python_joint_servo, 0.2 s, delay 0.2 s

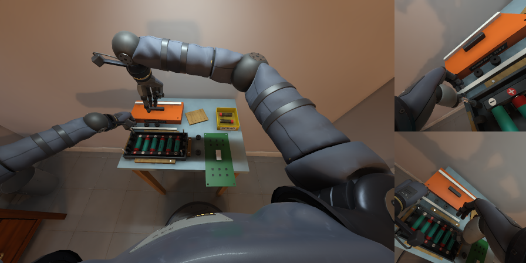R joints 90 4 -81 77 73 -98 87, 535 70 193, -36 10 -93, 89 -25 -37, 38, tips 15 20 124, 24 73 125, 7 73 125, -10 40 66, -21 39 60. L joints 70 52 -91 98 43 -43 50, 598 211 16, 7 -2 -100, -96 27 -8, 6, tips 15 -37 124, 23 -58 125, 6 -58 125, -10 -40 59, -21 -39 54. Torso joints 703. Base. Head -14 55. Camera 120 -17 563, 56 -14 -82, -24 -97 0
right.servo_j([1.577, 0.064, -1.421, 1.348, 1.277, -1.707, 1.513])
right.gripper.move(0.038)
right.move_thumb(0.015, 0.020, 0.124)
right.move_index(0.024, 0.073, 0.125)
right.move_middle(0.007, 0.073, 0.125)
right.move_ring(-0.010, 0.040, 0.066)
right.move_little(-0.021, 0.039, 0.060)
left.servo_j([1.221, 0.899, -1.592, 1.719, 0.755, -0.757, 0.878])
left.gripper.move(0.006)
left.move_thumb(0.015, -0.037, 0.124)
left.move_index(0.023, -0.058, 0.125)
left.move_middle(0.006, -0.058, 0.125)
left.move_ring(-0.010, -0.040, 0.059)
left.move_little(-0.021, -0.039, 0.054)
torso.move(0.703)
base.move(0.000, 0.000, 0.000)
head.move(-0.243, 0.959)

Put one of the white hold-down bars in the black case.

right.gripper.move(0.037)
right.move_thumb(0.015, 0.021, 0.124)
right.move_middle(0.006, 0.073, 0.125)
left.servo_j([1.240, 0.908, -1.585, 1.735, 0.778, -0.776, 0.866])
left.gripper.move(0.000)
left.move_thumb(0.018, -0.063, 0.113)
left.move_index(0.021, -0.045, 0.120)
left.move_middle(0.005, -0.046, 0.120)
left.move_ring(-0.010, -0.041, 0.058)
left.move_little(-0.021, -0.041, 0.052)
